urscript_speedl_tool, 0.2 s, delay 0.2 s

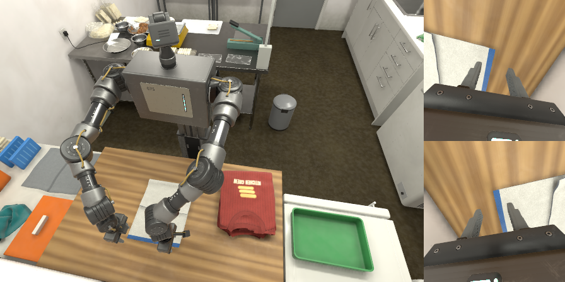R -439 1048 269, 0 100 0, 17 0 98, 52. L -214 1048 228, 0 100 0, -17 0 -98, 52. Base. Camera 1143, -2 79 61, 100 3 0

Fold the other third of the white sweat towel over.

speedl(in_tool([0.000, 0.000, 0.000, 0.00, 0.00, 0.00]), a=5) # right
rq_move(135) # right
speedl(in_tool([0.000, 0.000, 0.000, 0.00, 0.00, 0.00]), a=5) # left
rq_move(135) # left
set_base([0.002, 0.000, 0.00])
